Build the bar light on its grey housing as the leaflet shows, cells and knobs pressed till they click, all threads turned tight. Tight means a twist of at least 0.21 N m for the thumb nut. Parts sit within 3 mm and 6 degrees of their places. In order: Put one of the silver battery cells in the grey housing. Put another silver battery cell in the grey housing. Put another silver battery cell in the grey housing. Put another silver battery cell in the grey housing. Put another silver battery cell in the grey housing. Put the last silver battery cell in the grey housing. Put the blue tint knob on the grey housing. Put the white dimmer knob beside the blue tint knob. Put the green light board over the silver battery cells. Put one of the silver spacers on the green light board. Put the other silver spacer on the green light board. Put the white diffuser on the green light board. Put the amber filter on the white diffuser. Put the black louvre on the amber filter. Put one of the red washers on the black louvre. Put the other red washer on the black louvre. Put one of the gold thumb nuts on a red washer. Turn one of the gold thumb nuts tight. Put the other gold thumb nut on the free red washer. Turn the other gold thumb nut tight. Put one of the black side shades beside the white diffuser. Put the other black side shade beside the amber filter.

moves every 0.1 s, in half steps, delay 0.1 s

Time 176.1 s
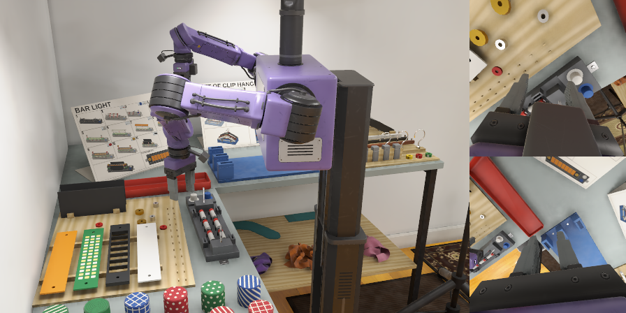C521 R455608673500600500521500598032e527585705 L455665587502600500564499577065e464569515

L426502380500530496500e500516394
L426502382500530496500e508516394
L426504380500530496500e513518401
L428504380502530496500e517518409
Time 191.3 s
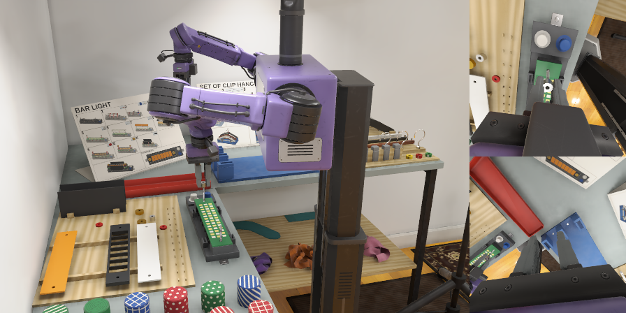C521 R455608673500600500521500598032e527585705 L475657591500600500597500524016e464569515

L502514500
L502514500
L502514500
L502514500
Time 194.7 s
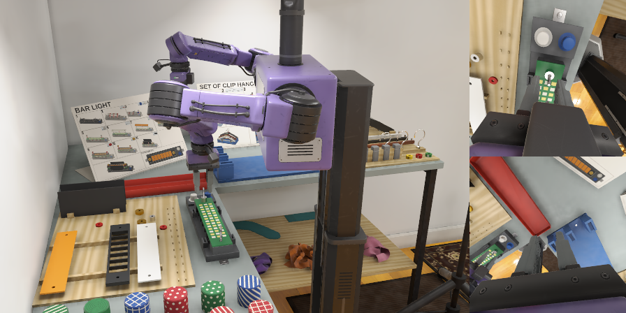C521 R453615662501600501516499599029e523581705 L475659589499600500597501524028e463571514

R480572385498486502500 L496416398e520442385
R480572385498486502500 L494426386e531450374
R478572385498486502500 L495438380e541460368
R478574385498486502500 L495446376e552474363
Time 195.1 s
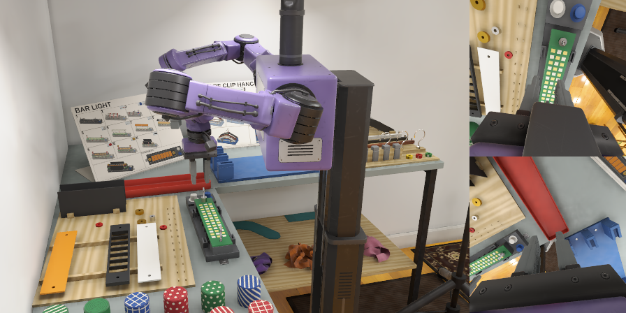C521 R449627643500600501509499600029e511567702 L474645572499600501597501524028e466561497

R478572385498484502500 L495452372e564484361
R478572385498484502500 L493454369e578490362
R478572385498486502500 L493456367e591500367
R480574385498486502500 L493456367
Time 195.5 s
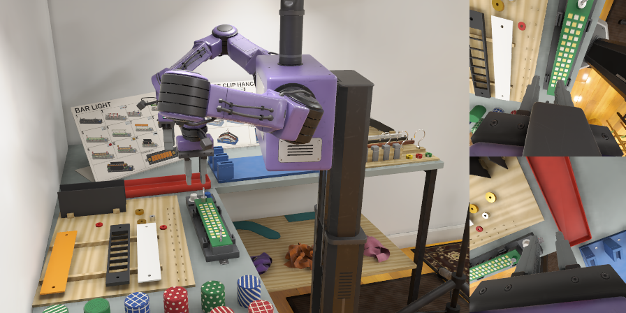C521 R445640624500600501500499600029e493558691 L472637551499600501597501524028e476557474

R480574385498486502500 L495456368
R480572385498486502500e406524397 L493456369
R478572383498486500500e414536395 L493456369
R480572385498486500500e424544394 L493458369
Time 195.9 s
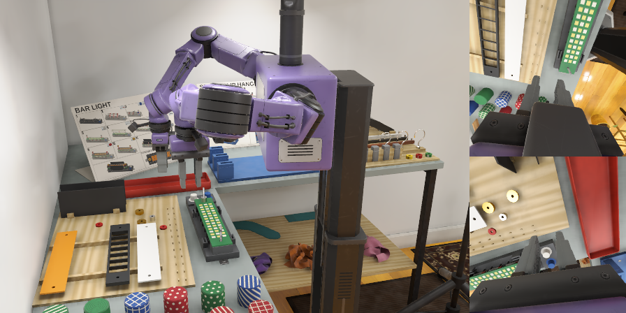C521 R441652605500600501492499600029e475558675 L471629529499600501597501524028e495559452

R478572385498486500500e434550392 L493458369
R480570389498486502500 L493458369
R483562403498488502500 L493456369
R488548423 L493456369498498498500
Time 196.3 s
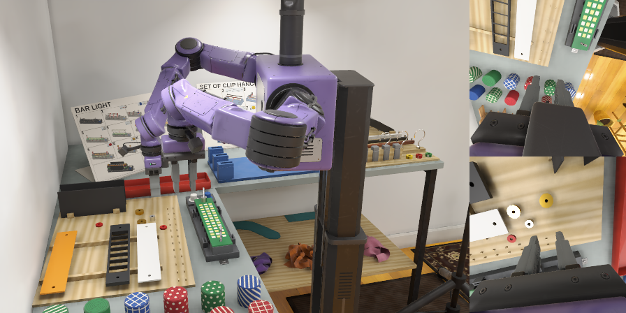C521 R438664586501600501484499599029e463566657 L469622507499600501597501524028e517568440

R493530452498496502500 L495456370
L493456369
L493456369
L493458371
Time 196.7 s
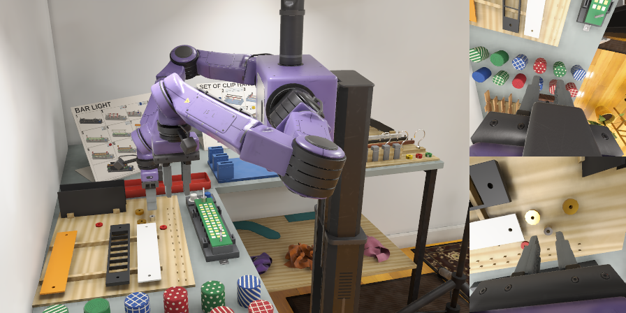C521 R436669578500600501481499598029e460570646 L468615486499600501597501524028e533579437

L495460382
L496466396
L498478430
L500488464
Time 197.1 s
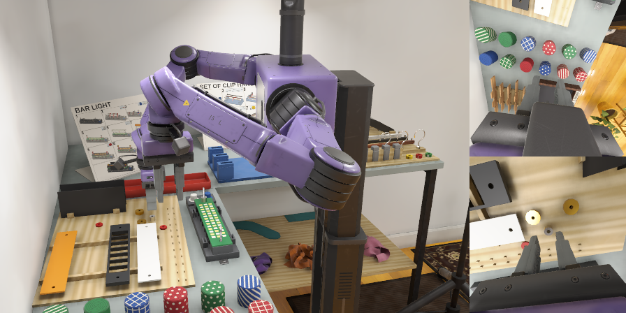C521 R436669578500600500481500598029e460571647 L466608466499600501597501524028e539584437

hold
hold
hold
L502500500
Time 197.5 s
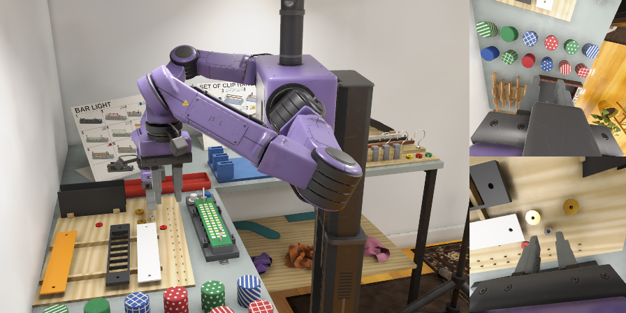C521 R436669578500600500481500598029e460571647 L466607464499600500597500524028e540585437

hold
hold
R500498502
hold
hold
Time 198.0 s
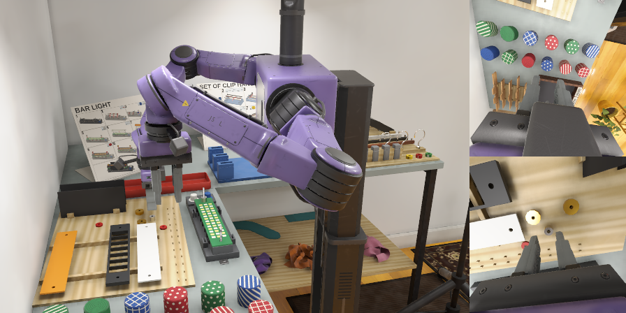C521 R436669578500600500481500598029e460571647 L466607463500600500597500524028e540585437

hold
R502516502498498500500
R500536504
R500552504
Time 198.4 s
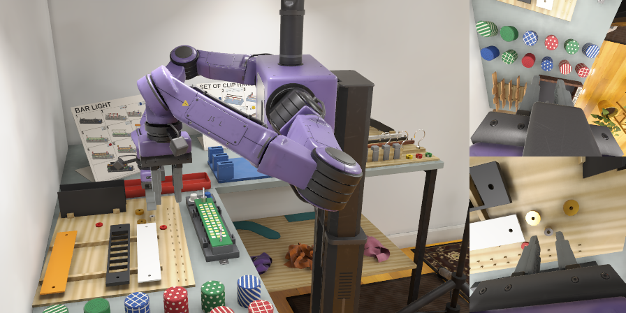C521 R436670578500600500481500598029e460571647 L466607463500600500597500524028e540585437

R500554504e496538494
R502544502
R502532502
hold
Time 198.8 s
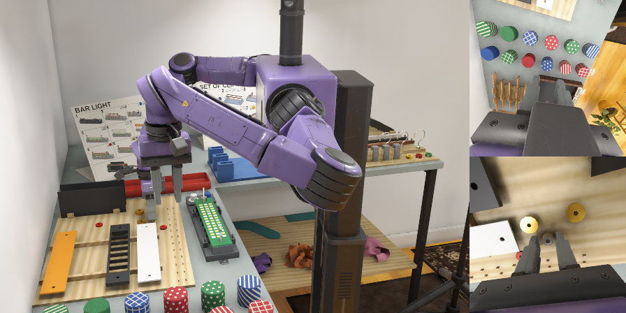C521 R436678578500600500480500598029e459576645 L466607463500600500597500524028e540585437

R502508502
hold
hold
hold
R502498500500500500471
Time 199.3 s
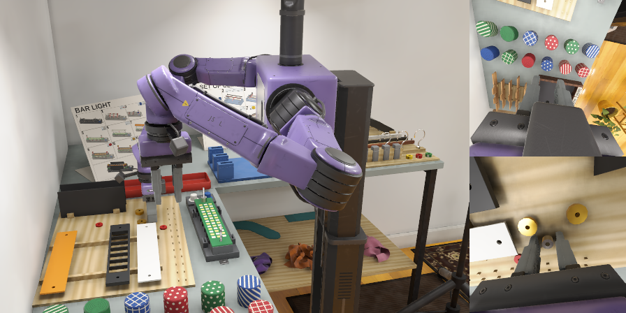C521 R436680579500600500480500598029e459578645 L466607463500600500597500524028e540585437

hold
hold
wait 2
R502492502
R504482500
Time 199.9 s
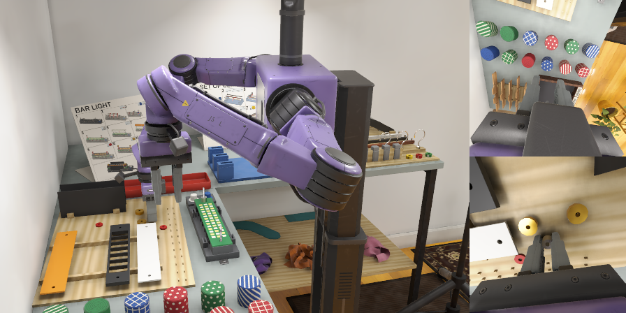C521 R436679578500600500480500598017e459578645 L466607463500600500597500524028e540585437

R513462491
R527446477
R553438455500498500500e501460484
R576442436e498464462
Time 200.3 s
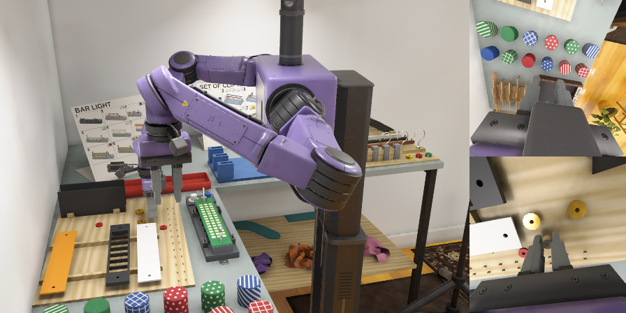C521 R438673576500600499480501598017e459572644 L466607464500600500597500524028e540585437

R592450421e499464448
R601456413500498500500e500464432
R603460412e502468426
R603460412500496500500e504474422
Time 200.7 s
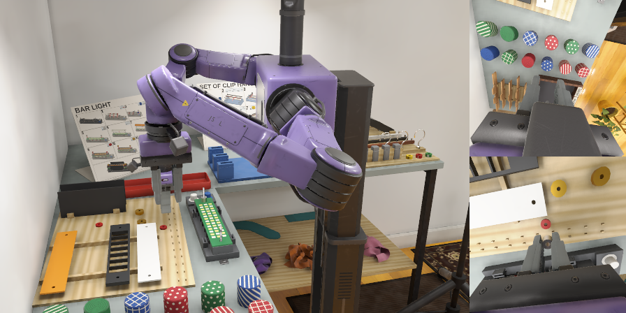C521 R451666565500600500479500598017e459567637 L466607464500600500597500524028e540585437

R603460412
R603460412
R603460414500498498500
R603462414
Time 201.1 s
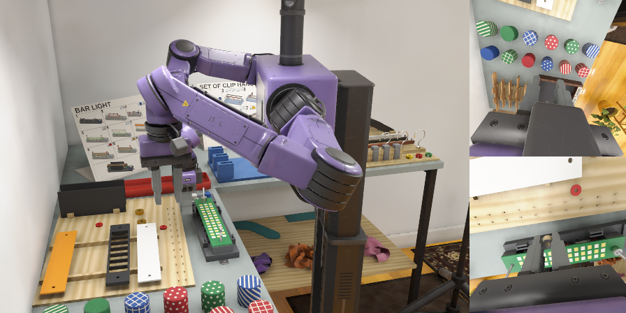C521 R468659550499600500478500597017e460563623 L466607463500600500597500525028e540584437

R599470417498498498500e527490413
R590480425498498500500e529498415
R569502444498498500500
R548520463
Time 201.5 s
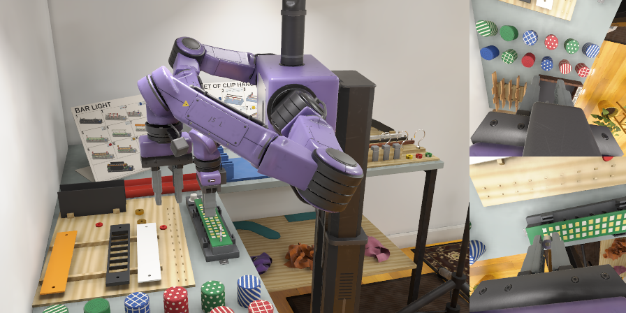C521 R486653534500600500477500597017e466560606 L466607463499600500597500524028e539584437

R525524481
hold
R502504500
hold
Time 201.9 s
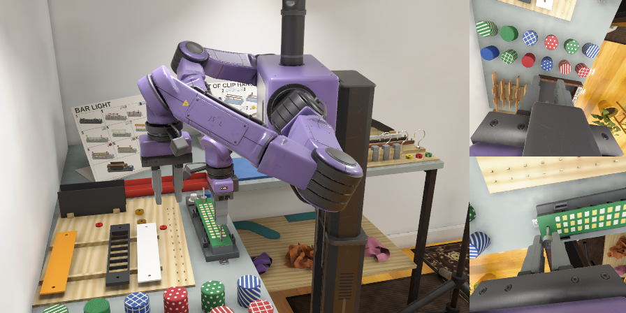C521 R490656530500600500476500597017e467562602 L466607463499600500597500524028e539584437

hold
hold
R502502502
R500508502
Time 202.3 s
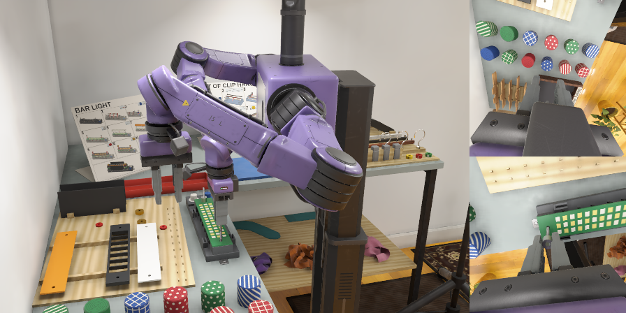C521 R490656530500600500476500597017e467562602 L466607463499600500597500524028e539584437

R500512502
R500514502
R502514502
R502514502
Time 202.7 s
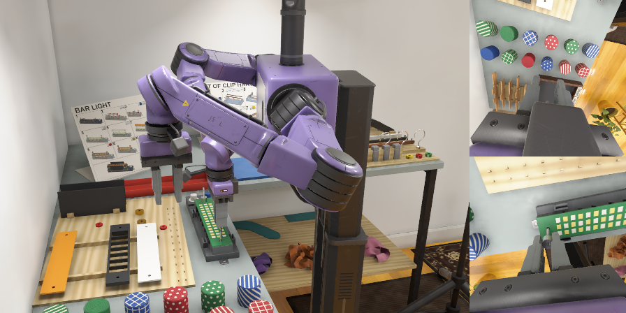C521 R490658530500600500476500597017e467562601 L466607463499600500597500525028e540584437

R502514502e498516496
R500516502e496522498
R500516504e494526502
R500516504e494528502
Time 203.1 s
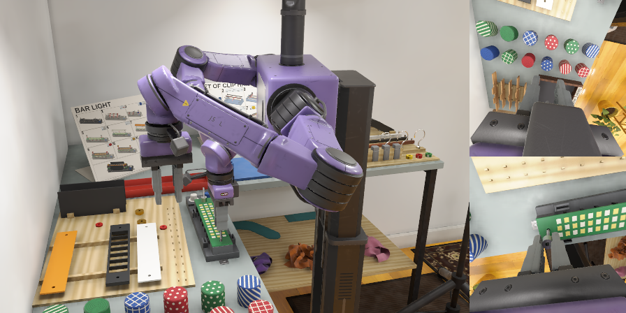C521 R490661530500600500476500597017e466566601 L466607463499600500597500524028e540584437

R500514502e496528498
R502514502
R502514502
R502514502e498520498
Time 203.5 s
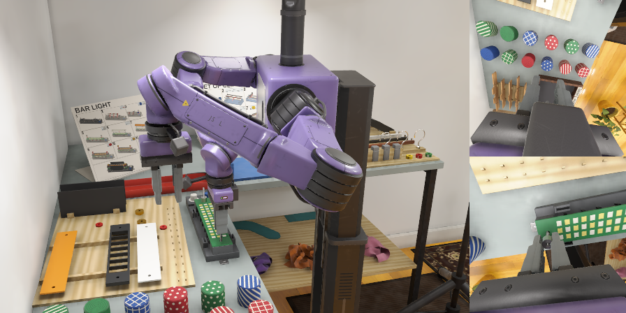C521 R490663531500600500476500597017e466569602 L466607463499600500597500524028e539584437

R502514502e496526502
R500514502e494532506
R500514502e496526504
R500516502e500520496
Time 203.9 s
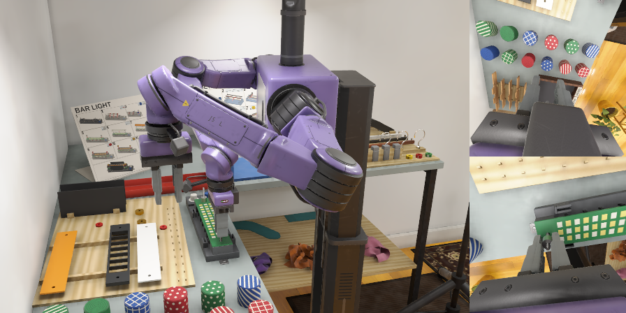C521 R490665530500600500476500597017e465572602 L466607463499600500597500524028e539584437

R500516502e502516492
R500516502
R500514502
R502514502
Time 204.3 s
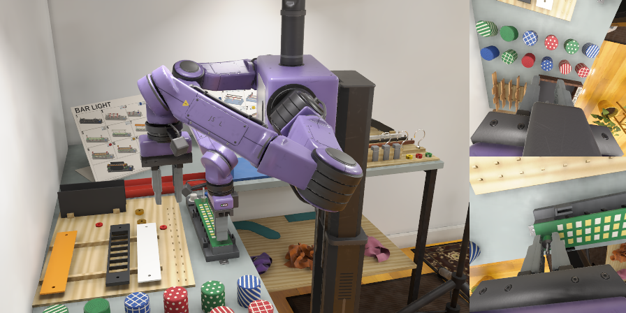C521 R490668530500600500476500597017e465576602 L466607463499600500597500524028e539584437

R502512502
hold
hold
hold
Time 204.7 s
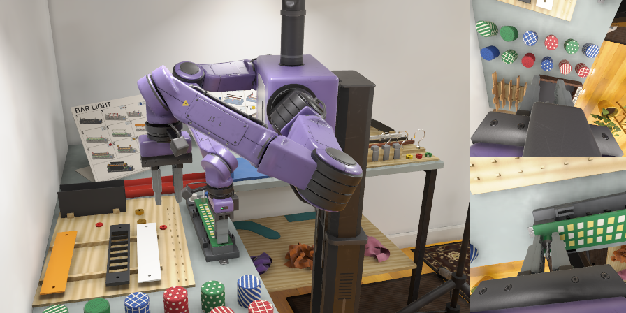C521 R490670530500600500476500597017e465576602 L466607463499600500597500524028e539584437

R500500502500498500540
R500500502500498500540
R500500502500500500534
hold
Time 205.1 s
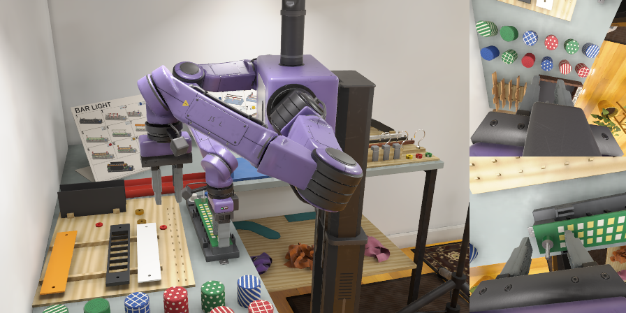C521 R490670530500600500475500597057e465576602 L466607463499600500597500524028e539584437

hold
hold
R500498502
R494484504500506500500
R484470507500516500500
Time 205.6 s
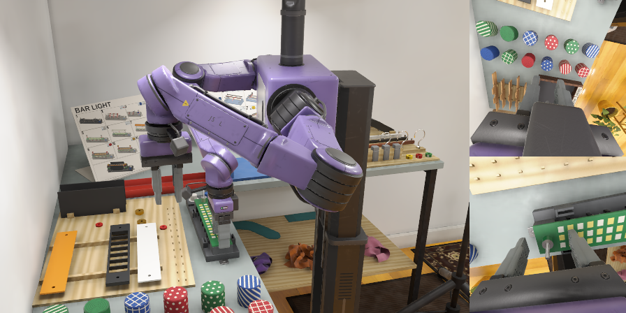C521 R490669531500600500476500597068e465576602 L466607463499600500597500524028e539584437

R463466512500534500500
R445472517500550500500e490476528
R431484520500562500500e490482528
R425494522500566500500e490490528
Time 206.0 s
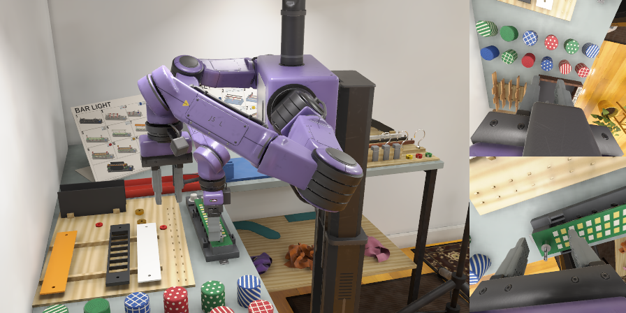C521 R482664533500600500501500600068e463571606 L466607463499600500597501524028e539584437

R423500522500568500500
R423504522500568500500
R423504522500570500500
R423504522500570502500e495496516
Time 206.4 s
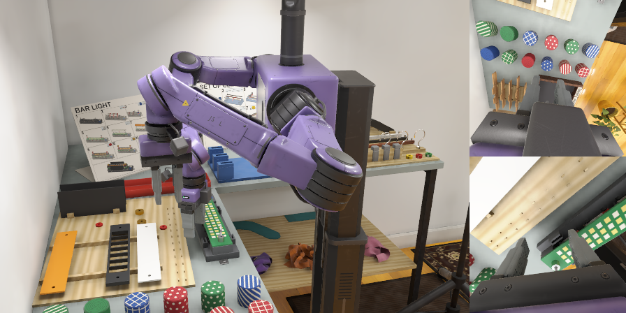C521 R471665535500600500535500594068e462570609 L466607463499600500597500524028e539584437

R425506522500568502500e495500514
R425506522500568500500
R425506522500568500500
R423504522500568500500
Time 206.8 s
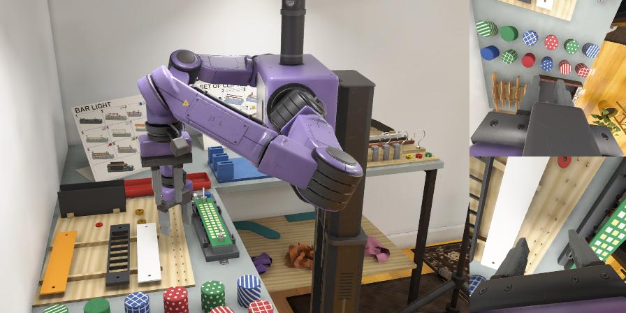C521 R456666539500600500572500569068e461569613 L466607463499600500597500525028e540584437

R425504522500568500500
R425504522500568500500
R429504520500564500500e500506498
R437504519500558502500e500508500
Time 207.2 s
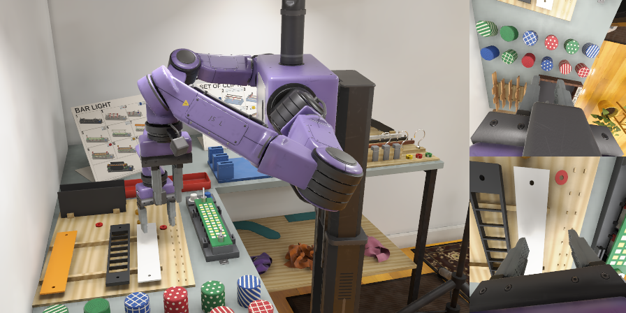C521 R443666542500600500593500536068e461569613 L466607463499600500597501524028e540584437

R457502514500538502500
hold
R494500504500506500500
hold
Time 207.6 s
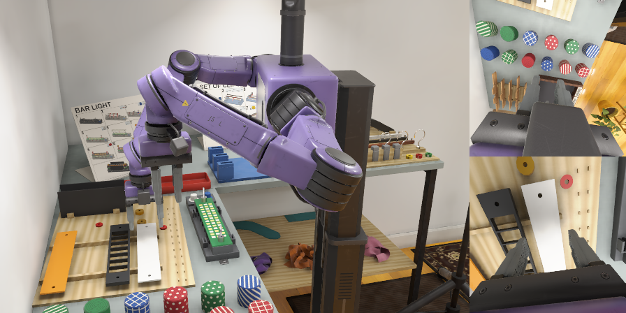C521 R438667544500600500598500520068e461570614 L466607463500600500597500524028e540584437

hold
hold
R500518500498500500497
R500536500
R502550500
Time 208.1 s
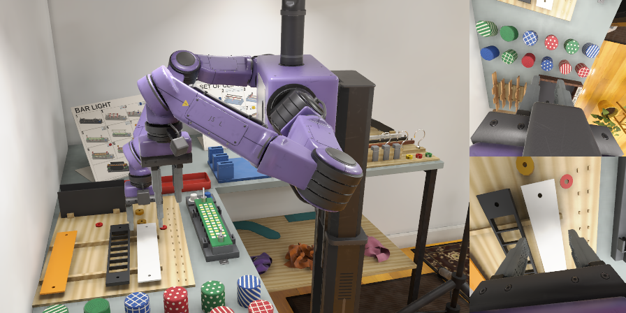C521 R438668543500600500598500519065e461572613 L466607463499600500597500524028e539584437

R500552502
R502544502
R500532502
R502518502
